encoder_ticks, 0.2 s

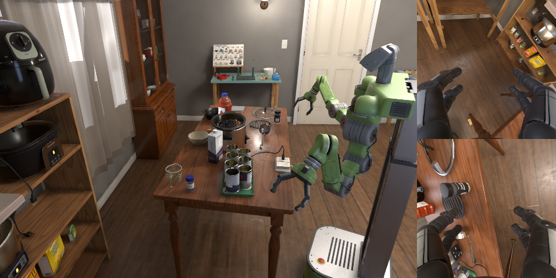R joints 56 34 49 38 156 133 -100, 504 -640 161, 46 4 -89, -88 -9 -47, 98, tips 19 -57 147, 18 57 147, -18 57 147, -18 -57 147. L joints 69 -13 71 95 136 138 -118, 281 624 240, 38 61 -70, 92 -17 35, 91, tips 18 54 146, 18 -53 147, -18 -54 147, -18 54 146. Torso joints 558. Base. Camera 87 1519 905, 46 -78 -42, -87 -49 -3
2683,2439,2600,2478,3825,3559,907,98,19,-57,147,18,57,147,-18,57,147,-18,-57,147,2833,1899,2855,3128,3595,3614,704,91,18,54,146,18,-53,147,-18,-54,147,-18,54,146,558,0,0,2048

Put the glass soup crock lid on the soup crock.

2683,2439,2600,2478,3825,3558,907,98,19,-57,147,18,57,147,-18,57,147,-18,-57,147,2833,1900,2855,3127,3594,3614,704,91,18,54,146,18,-53,147,-18,-54,147,-18,54,146,558,21,-60,2077
